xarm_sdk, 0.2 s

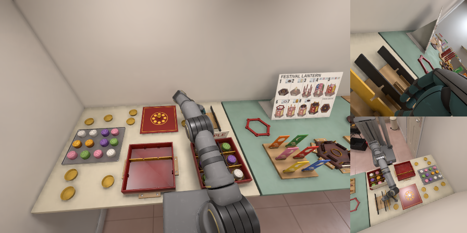R 623 -49 67, 0 -13 -99, 2 -99 13, 14, tips 12 26 104, 18 52 106, 3 53 105. Base. Head -5 48. Camera 19 153 732, 67 -5 -74, -8 -100 0
arm.set_servo_cartesian([622.7, -48.7, 67.0, 172.7, 0.1, 1.3])
arm.set_gripper_position(148)
arm.move_thumb(12.4, 26.0, 104.4)
arm.move_index(17.9, 52.4, 105.7)
arm.move_middle(3.3, 52.9, 105.1)
base.move(0.0, 0.0, 0.0)
head.move(-4.6, 47.6)

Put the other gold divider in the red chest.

arm.set_servo_cartesian([622.0, -47.1, 57.6, 172.7, 0.1, 1.4])
arm.set_gripper_position(165)
arm.move_thumb(12.4, 25.0, 104.4)
arm.move_index(17.9, 54.4, 105.7)
arm.move_middle(3.3, 53.9, 105.1)
base.move(0.1, -0.1, 0.0)
head.move(-4.7, 47.6)
